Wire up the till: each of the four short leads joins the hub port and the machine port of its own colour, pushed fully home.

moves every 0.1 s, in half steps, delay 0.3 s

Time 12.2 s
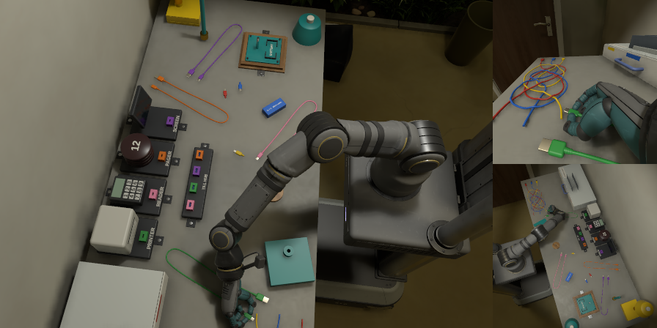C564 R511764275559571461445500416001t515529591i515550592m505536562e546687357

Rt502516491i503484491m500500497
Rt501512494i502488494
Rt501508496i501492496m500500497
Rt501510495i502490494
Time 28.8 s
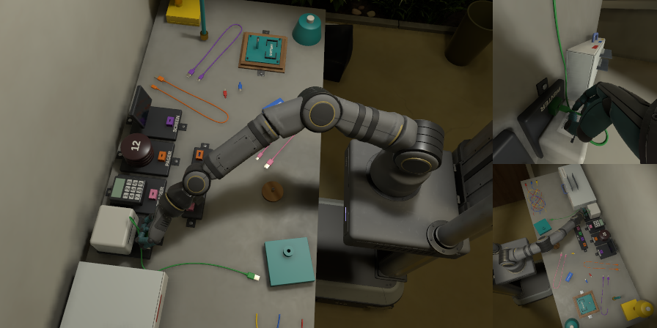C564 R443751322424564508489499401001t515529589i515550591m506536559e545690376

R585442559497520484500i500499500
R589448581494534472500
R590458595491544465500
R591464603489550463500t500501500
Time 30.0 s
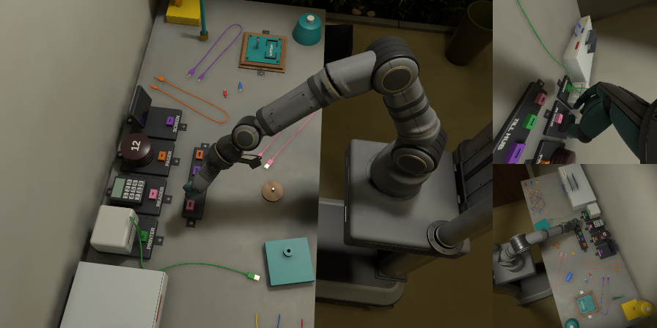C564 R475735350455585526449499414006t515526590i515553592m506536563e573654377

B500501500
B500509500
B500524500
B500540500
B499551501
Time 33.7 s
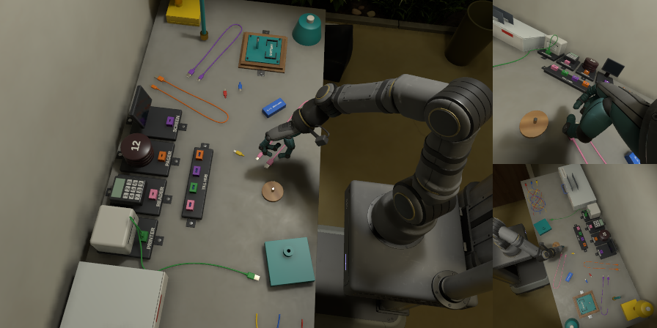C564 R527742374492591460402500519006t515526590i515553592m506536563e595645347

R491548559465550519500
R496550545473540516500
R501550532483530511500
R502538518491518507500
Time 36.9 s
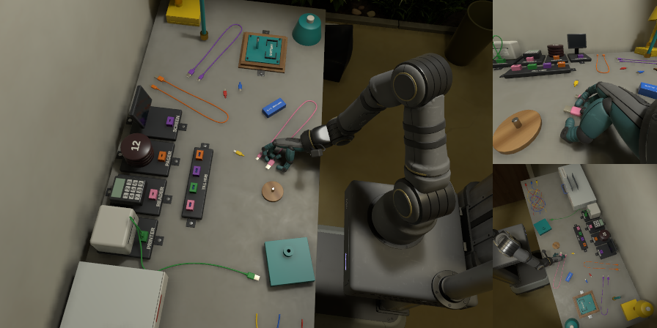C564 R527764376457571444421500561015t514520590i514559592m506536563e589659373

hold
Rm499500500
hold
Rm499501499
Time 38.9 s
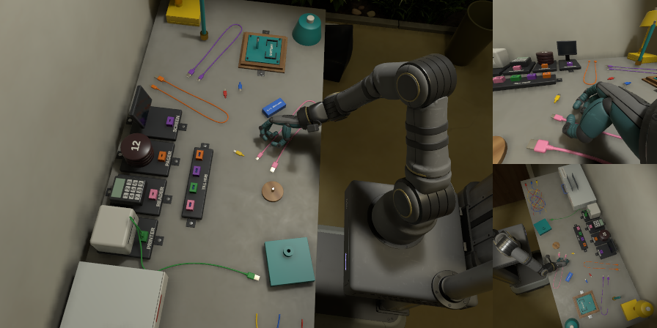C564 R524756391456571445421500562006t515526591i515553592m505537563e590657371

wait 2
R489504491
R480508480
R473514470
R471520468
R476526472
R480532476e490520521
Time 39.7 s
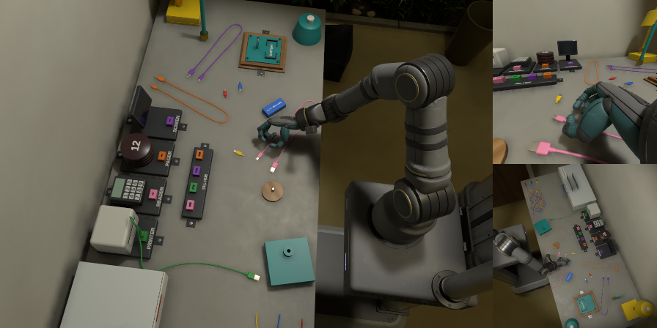C564 R523757390456571445422500562006t515526591i515553592m505537562e589657371

R487532483
R491528491
R496522496
R498516498
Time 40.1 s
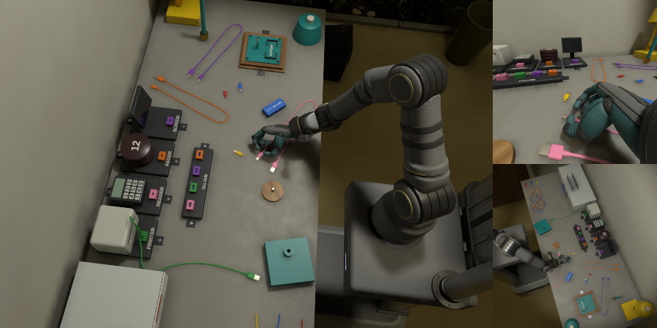C564 R519761385456571445421500562006t515526591i515553592m505537562e587659373

hold
hold
R500504500m500500501
hold
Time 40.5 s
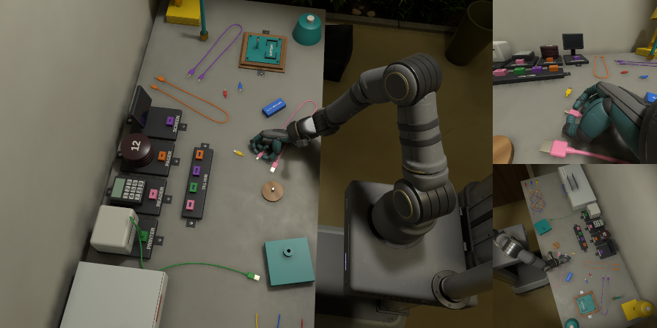C564 R518764384456571445421500562006t515526591i515553592m505537562e586662376

hold
Rm500500502
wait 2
R500504500498500500500t499504500i500495500m500500501
hold
Ri500495500
Rt500499499i500499499
Rt500506496i501493496m500500499
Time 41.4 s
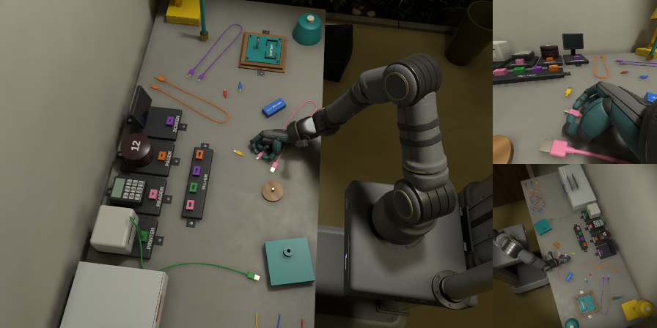C564 R518764384456571445421500562005t515526591i515552592m505537562e586662376

Rt502513492i503487491m500500497
Rt502518490i504484489
Rt502517490m500500497
Rt502518490i504483489m500500497
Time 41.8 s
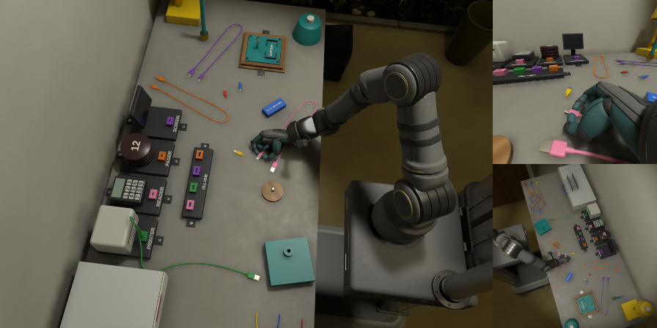C564 R518765384456571444421500562002t515528590i515548591m506537561e586662376

hold
Rm500500497
hold
hold
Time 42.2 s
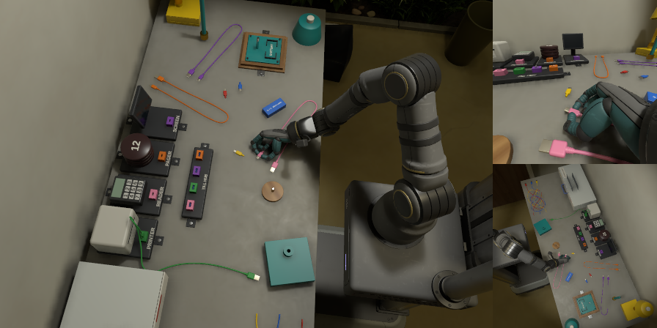C564 R518765384456571444421500562001t515529590i515548591m506537557e586662376

Rm500501498
R500488498
R498464498
R494430497506494496500
R487400493515484489500t501514492i503487491m500500499
R479384490527470482500t501510495i502490494
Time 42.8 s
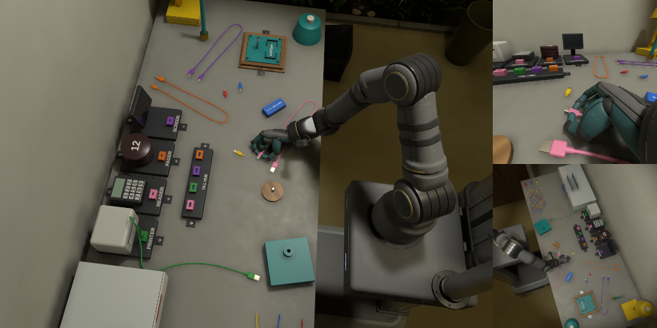C564 R518764384456571444421500562001t515529590i515548591m506537553e586662376

R471382484536460477500t502512493i503488492
R462386483546452474500t502514492i503486491
R458394479550448474500t502516491i503485490
R452402476554448475500t503517489i504483488
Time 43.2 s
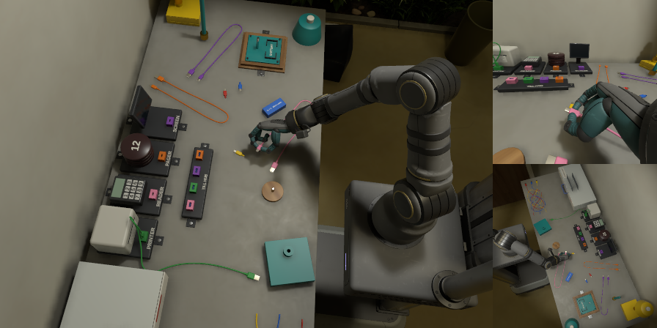C564 R517752383463576446417500556001t514529590i515548592m506538553e589654365

R449412472554446479500t502513492i503487491
R445420469557446483500t502509495i502490494
R441428467557446485500t501507497i501492496
R439438463557446489500
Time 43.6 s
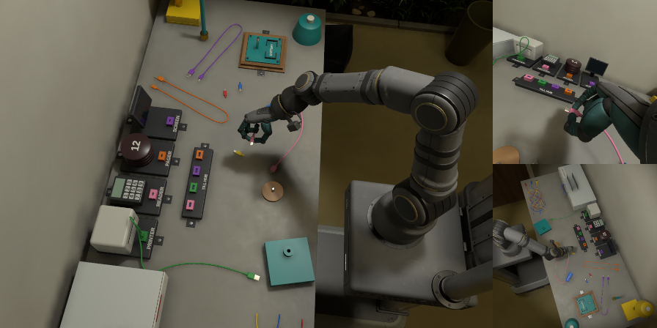C564 R512736380487591460406501533001t515530590i516548592m506538552e590647351

R434444461558446493500i500492495
R432452460558446497500
R432460458560446499500
R430468458560446503500t502509495i502490494
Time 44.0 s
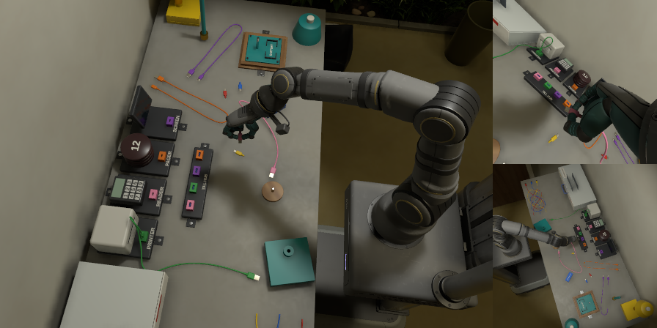C564 R502723375504600492400504501001t515529590i515548592m506538552e589646346

R430476456559446505500t502511494i502489493
R428482456559446511500t502513493i503487492
R428490456557446513500t502515492i503485490
R428498456556446517500t502517491i503484489
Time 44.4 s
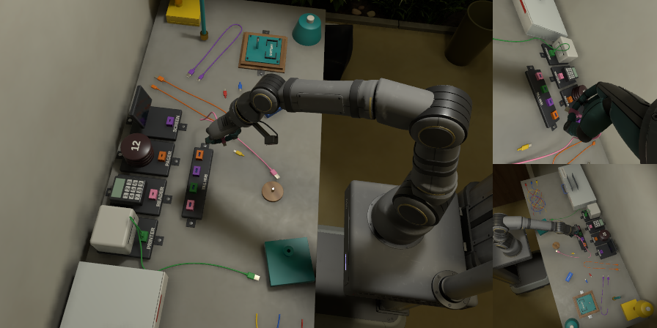C564 R492717370502597524404508475001t515529590i516548592m506538552e586646343

R426506456554446520500t503517490i504484489
R420516455544440518500t502516491i503486491
R410528453531434509500t502512494i502489494
R404542454518426502500t501507496i501493496
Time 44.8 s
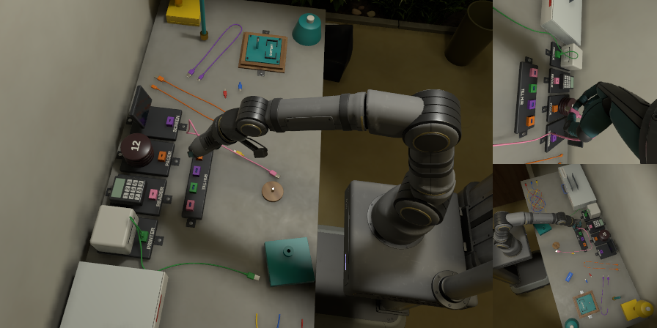C564 R482715365488587548412513454000t515529590i516547591m506538552e583647342

R402556458510424497500t501509495i501491495
R407570464506422497500t502511494i502490493
R413584469506420497500t502514493i503488492
R424598478504422500500t502515491i503487491
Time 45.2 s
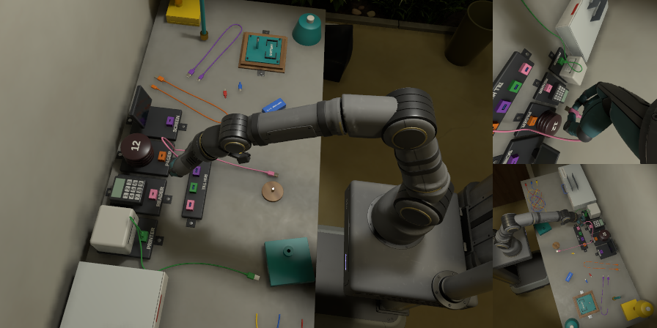C564 R466720357462574555435521427001t515529590i515547591m506538552e574651346

R437606485504426500500t502517490i503485490
R451606492502440500500
R466598497502460500500t502517490
R480576498500478500500
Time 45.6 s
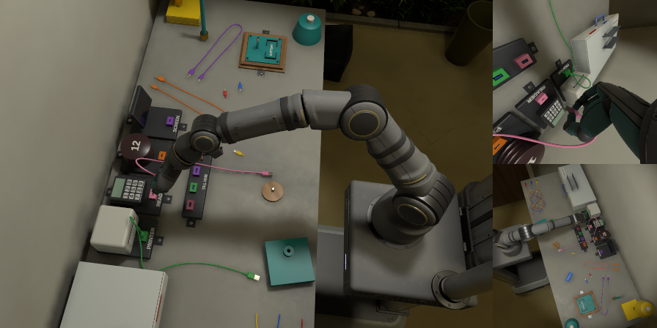C564 R453731352446574540466524409001t515529590i516547591m506538552e561667359

R490548499t502516491i503486491
Rt501511494i501490494
Rt501507497i501493497
hold
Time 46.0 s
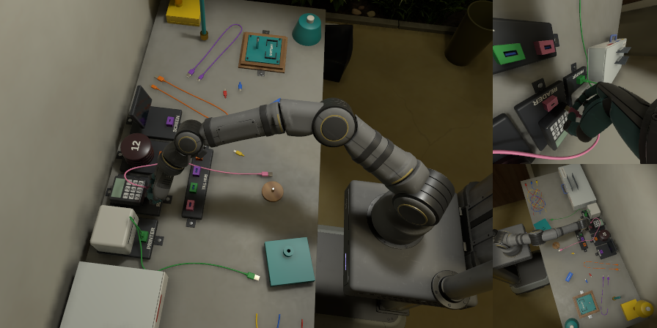C564 R446747350437574525492525404000t515529590i516547591m506538552e552684364

Rt501508496
Ri500493496
hold
hold
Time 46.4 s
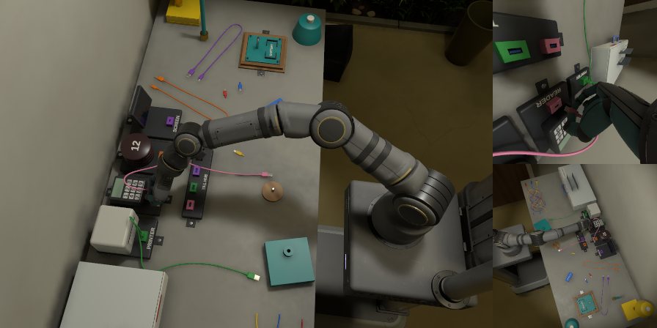C564 R446749350437574524492525404001t515529590i516548592m506538552e551686364

hold
hold
hold
R502498500
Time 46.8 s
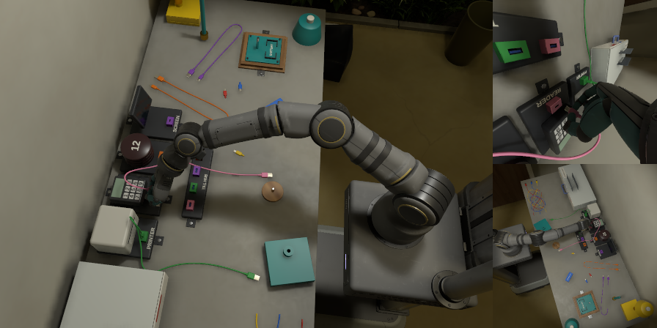C564 R446749350437574524492525404001t515529590i516548592m506538552e551686364

hold
hold
R500498502
hold
hold
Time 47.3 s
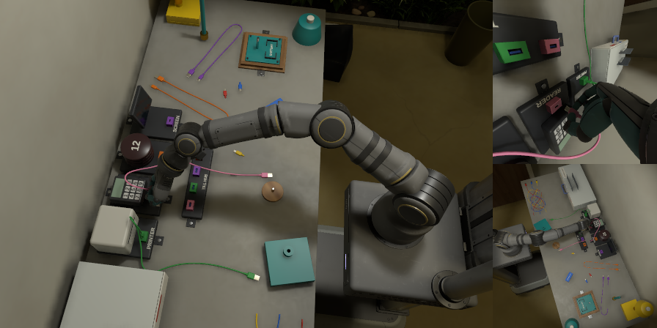C564 R446749350437574524492525404001t515529590i516548592m506538552e551686364

hold
R500508500503498512500
R498516502504496522500
R498522502507494532500
R496522502505492534500
R498516500504494526500
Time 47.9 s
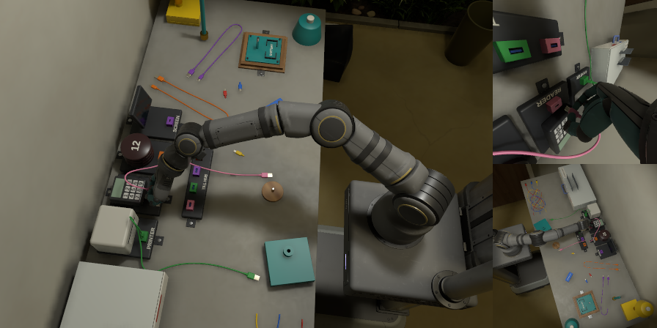C564 R446749350435572524492526404001t515529590i516548592m506538552e551686365

hold
hold
hold
hold
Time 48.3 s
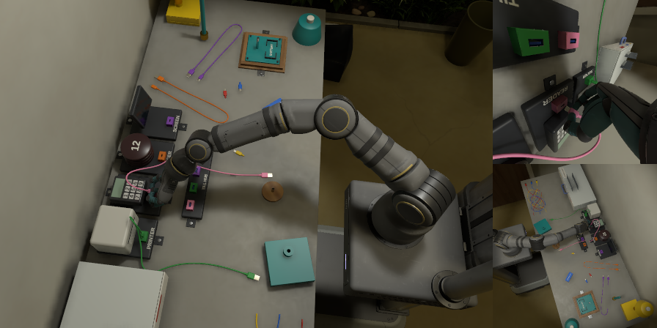C564 R445752350425561524491527404001t515529590i516548592m506538552e554688370

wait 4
R500504502
R500508500498498500500
R498508500
R498506500
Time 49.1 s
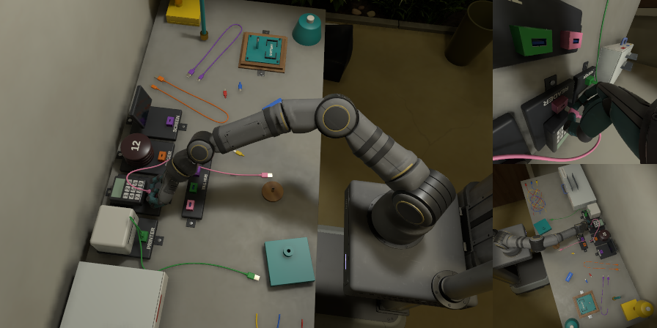C564 R445752350423559524491527404001t515529590i516548592m506538552e555688371

R498504500
hold
R498502500500500502500
R498502500501500506500
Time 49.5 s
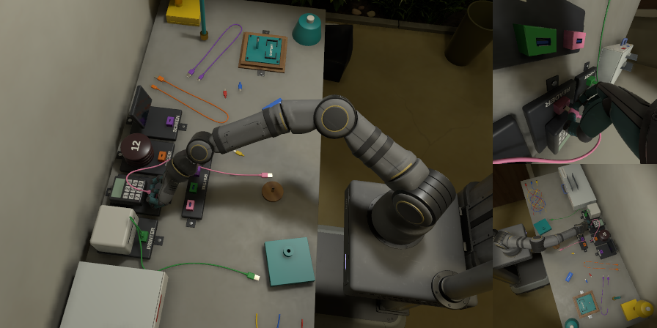C564 R445754350423559523492526404001t515529590i516548592m506538552e554690371

R500502500501500510500
R504500500501500514500
R504500498499500512500
R504500498495500508500t502509496i501492495
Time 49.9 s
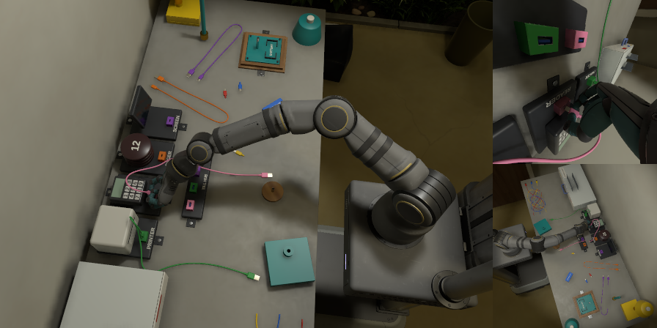C564 R444754350422558523492526404001t515529590i516548592m506538552e554690372

R504502500482502504500t502508497
R504502504466504501500t503510496i502491495
R505502508454504502500t503512494i502489493
R505502512448502504500t503514493i503488492
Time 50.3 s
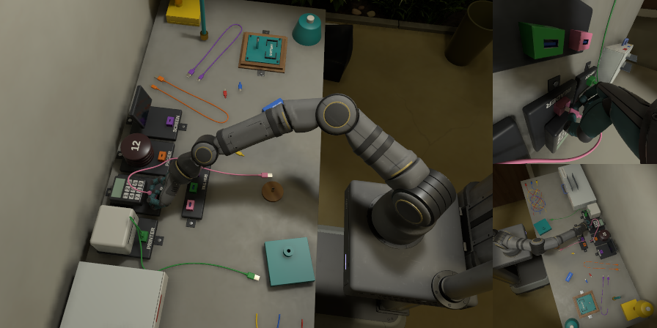C564 R445754350418553522490525404001t515529590i515548591m506538552e556692374

R505502510460502505500t503516491i502486490
R503502508t504517490i502484488
Rt505518489
hold
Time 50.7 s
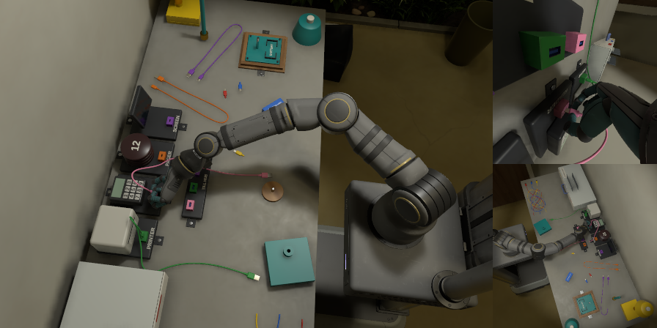C564 R445754350418556511488503401001t514529590i516548592m506538552e559699379

R500502502498500500500
hold
hold
R500506500500494498500t504520487i504482486
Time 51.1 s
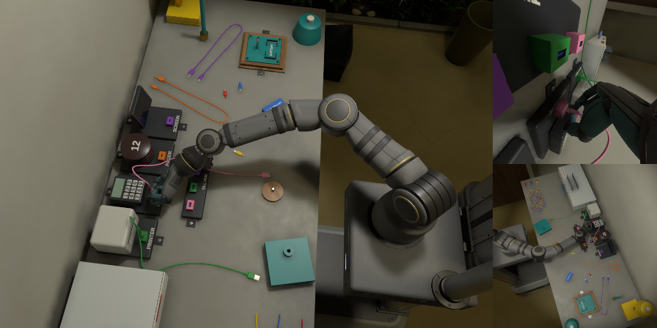C564 R446754351417556508488496401001t515529590i515548592m506538552e560704382

R500508500502490496500t505522486i505481485
R500512500i505480484
R500516500502494496500t505522485
R500518500
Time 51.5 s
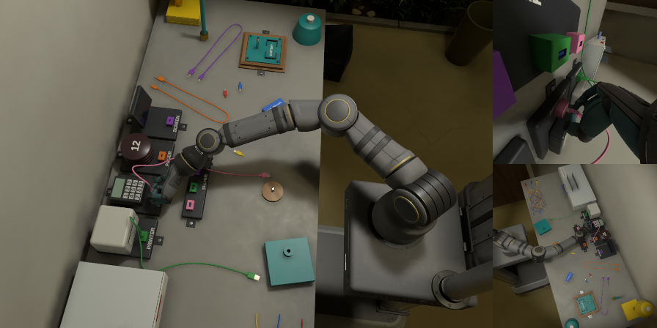C564 R446754351417556507488495401001t515529590i515548592m506538552e560705382

R498522502
R498522502
R498524502
Rt504521486
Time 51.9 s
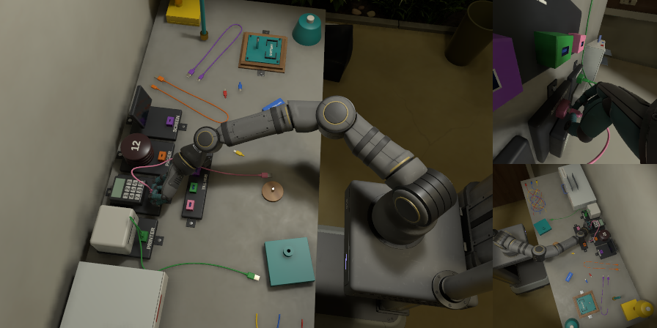C564 R445755351418557504492496400001t514530590i515548592m506538552e559705380

hold
hold
hold
hold
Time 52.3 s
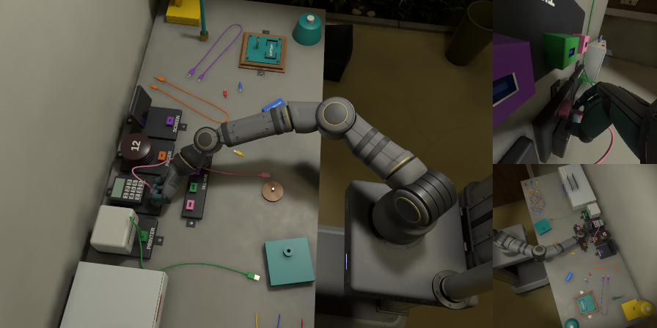C564 R446756351418557504492496400000t512530589i515548591m506538552e559706380

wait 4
R498510500t503511495i502488494
R498506500t499500500i500499500
Rt500499500i499500500
R498504500t499498500i499501500
R498492500502500496500i500502500
